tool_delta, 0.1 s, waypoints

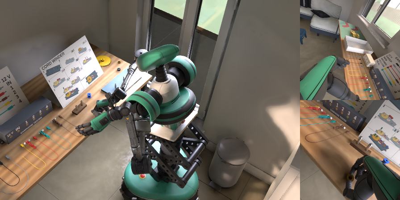R -185 1615 1395, -6 98 -21, -96 0 27, 7, tips 18 31 106, 18 62 108, 6 43 71, -10 40 62, -21 39 56. L -217 1264 1062, -68 53 50, 50 -15 85, 96, tips 15 12 123, 21 -106 124, 4 -106 125, -13 -107 122, -28 -104 102. Base. Camera 1613, 6 72 69, 100 -8 0

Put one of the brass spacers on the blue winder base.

R500499468500501500493t500502498i500496498m500500495r500500496l500501497 L500500499 B500500500
